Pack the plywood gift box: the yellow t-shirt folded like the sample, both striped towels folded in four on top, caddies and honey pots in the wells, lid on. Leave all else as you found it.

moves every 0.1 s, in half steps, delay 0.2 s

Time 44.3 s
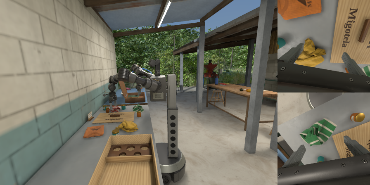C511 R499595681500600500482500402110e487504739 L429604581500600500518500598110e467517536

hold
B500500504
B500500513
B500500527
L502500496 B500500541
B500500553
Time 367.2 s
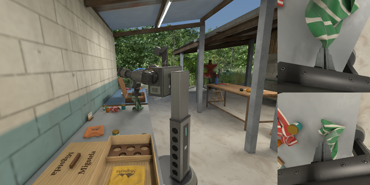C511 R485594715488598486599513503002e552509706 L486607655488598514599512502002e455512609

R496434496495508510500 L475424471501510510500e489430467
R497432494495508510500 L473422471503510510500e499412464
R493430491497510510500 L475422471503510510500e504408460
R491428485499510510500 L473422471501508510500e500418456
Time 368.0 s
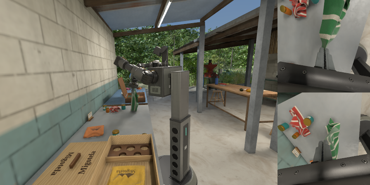C511 R482568711473595486596526491002e562495708 L475577644477595520596525490002e452483593

R484424476501506510500 L468424475501506510500e507436442
R484424476501506510500 L468422475501506510500
R482426476501506510500 L466424475499508510500
R484436478499506508500e508462483 L470434477499506508500
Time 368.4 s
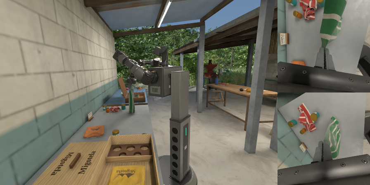C511 R479553706466593488594532487002e564488707 L469562639472593522594532486002e454470582

R488446483499506506500 L474444479501504508500
R491460487501504506500 L481460486501504506500e509472465
R495472491 L489472491e512474475
R498484498 L494486495500502502500
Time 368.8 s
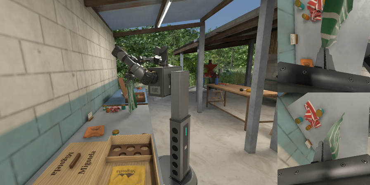C511 R476543703462592489592536483002e565483704 L464552635468592524592536483002e454465574

hold
hold
hold
R500500500500502500500
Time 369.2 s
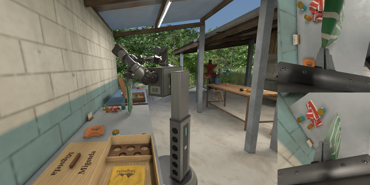C511 R476540702461591490591537483002e566481703 L463549635467591524591537482002e455462571

hold
L502498500
R500500500
hold
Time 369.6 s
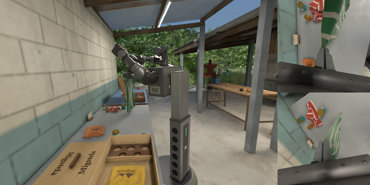C511 R476540702461591490591537482002e566481703 L463549635468591524591537482002e455462571

hold
hold
hold
hold
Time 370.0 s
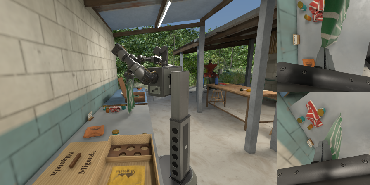C511 R476540702461591490591537482002e566481703 L463549635468592524591537482002e455462571

hold
hold
hold
hold
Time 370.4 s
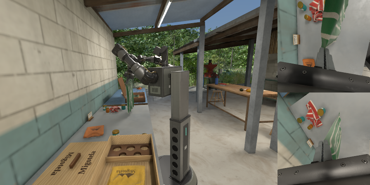C511 R476540702461591490591537482002e566481703 L463549635468591524591537482002e455462571

hold
hold
hold
hold
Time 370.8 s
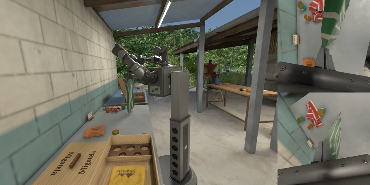C511 R476540702461591490591537482002e566481703 L463549635468591524591537482002e455462571

hold
hold
hold
hold
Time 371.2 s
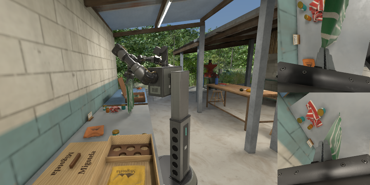C511 R476540702461591490591537482002e566481703 L463549635468591524591537482002e455462571

hold
hold
hold
hold
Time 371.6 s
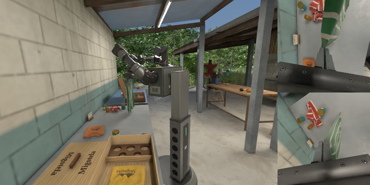C511 R476540702461591490591537482002e566481703 L463549635468591524591537482002e455462571

hold
hold
hold
hold
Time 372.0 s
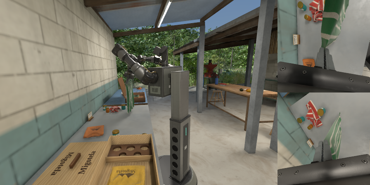C511 R476540702461591490591537482002e566481703 L463549635468591524591537482002e455462571

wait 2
R488504497 L488502497
R474508494 L474506494
R457514490 L455512488
R443518487 L441516484
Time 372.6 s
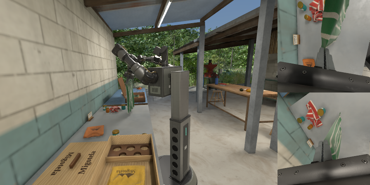C511 R475540702461591490591537482002e563481702 L462549635467591524591537482002e454462570

R437522486500500502500 L435516484500498502500
R441524484 L441518484
R461528488500500500500 L463522486500500500500
R487530491500500498500 L487528489
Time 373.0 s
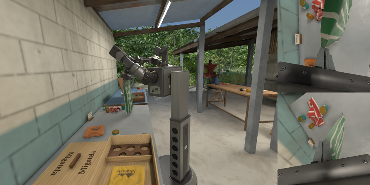C511 R464544700461591490591537482002e553485697 L451552632467591523591537483002e447467565

R515536491500500496500 L515534489500500496500e491512505
R537540489498500496500 L537540489498500496500e498508518
R553540491499500494500 L553540489499500494500e504508524
R561538492497500494500 L559538490499500494500
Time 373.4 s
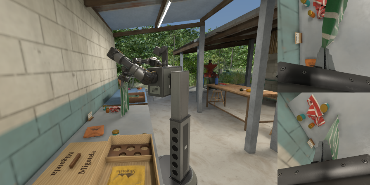C511 R462551697462592490592536483002e552488698 L449558629469592524592536483002e445470565

R561534490499500492500 L561534490499500492500
R559534488499500492500 L559534488499500492500
R555536487499500492500 L557536489499500492500
R555540489499500494500e534508525 L553540489499500492500
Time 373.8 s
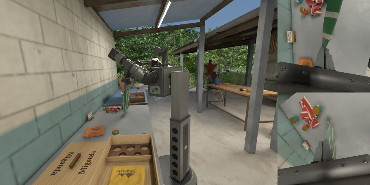C511 R472557696466593489593532482002e558490704 L459564628472593523593532483002e446471569

R553544491499498494500e530512523 L553544491497502492500
R553544491499500494500 L551544491
R551546491497500492500 L551546491499500494500
R549546491499500492500 L549546489499500492500
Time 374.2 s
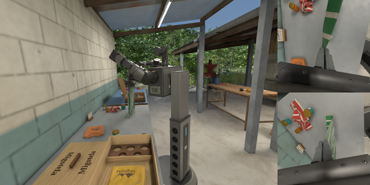C511 R482565694470595488594528482002e565492709 L469572626477595522595527482002e447474576

R549548491499500492500 L549548489499500492500
R547548490499500492500 L549548491499500492500e513528549
R549548491497500492500 L549548491499500492500e515530550
R549548491499500492500 L549548491499500492500e514534547
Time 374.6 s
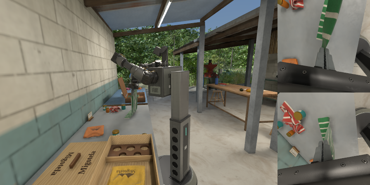C511 R493575692475596487596522482002e570498714 L480582623482596521596522482002e450481588

R551548491499500492500 L549548491499500492500
R549548491499500492500 L549548491497500490500
R547548490497500492500 L547548490497502490500
R547548490497500492500 L547550490499502492500
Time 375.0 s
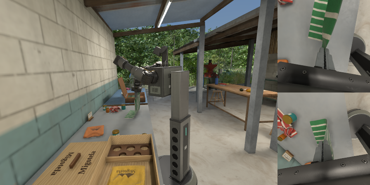C511 R503585690480597486597517482002e574503717 L490592622487597520597517482002e453488598

R547548490499500492500 L547548488499500492500
R549548491499500492500 L549546491499500492500
R543542492499500492500 L543542492499500494500
R535534493499500494500 L535534493499500494500
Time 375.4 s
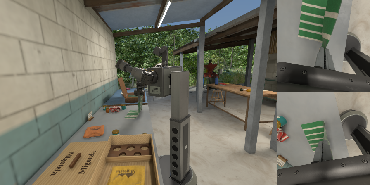C511 R512594688486598485598511481002e577508719 L499601620492598519598511481002e456498606

R525524494 L525526494
R516518496500500496500 L516518496
R508508497 L510510497
R504504498
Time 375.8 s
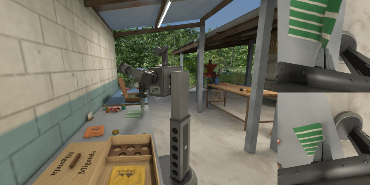C511 R518600687489598484598508481002e579512721 L505608619496598518598508481002e459504611

R502500500
hold
hold
hold
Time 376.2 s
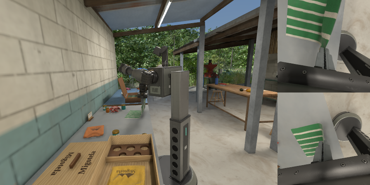C511 R519601687490598484598507482002e579512721 L506609619496598518598508481002e460505612

hold
hold
hold
hold
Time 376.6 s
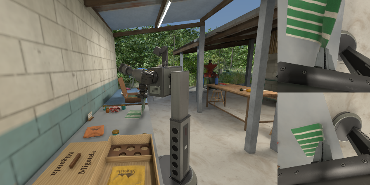C511 R519601687490598484598507482002e579512721 L506608619496598518598508481002e460505612

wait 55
R490506501 L490504499500500498500
R476512500e473498489 L478510500
R458520500502502498500e455502484 L462516502498502496500
R446524501502502496500e446510481 L451522503496502496500
R440528502503502494500 L445524503496502496500
R442530502502502496500 L445526503496500496500
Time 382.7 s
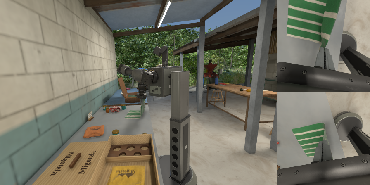C511 R514604687490598485598507481002e571513718 L501611619497598517598506481002e451509605

R443530505504502498500 L449526503
R445532505 L451528505496502498500e458522452
R445534507506500501500 L451530507496502498500
R445536509506500503500 L449534509496500498500
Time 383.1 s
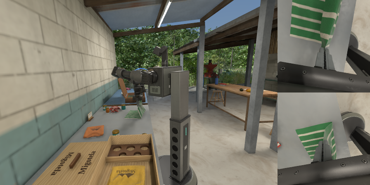C511 R502610688493599486598504480002e560517713 L491616620500599515598503480002e441514595

R445538509508500505500 L451536507496500498500
R447540509505502507500 L453536508494500497500
R449540509505502507500 L455536510
R449540513505500507500 L455538510494500499500
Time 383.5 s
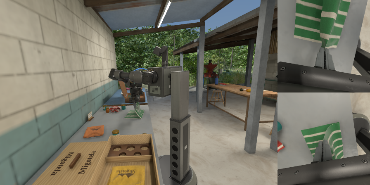C511 R492617689491599490598506480002e551523708 L481622621502599512598501479002e436520588

R451542511506500505500 L457538510496500498500
R453546510506500505500 L461538508496500498500
R455550508 L463538507496500496500
R457550508506502503500 L467540507496500496500
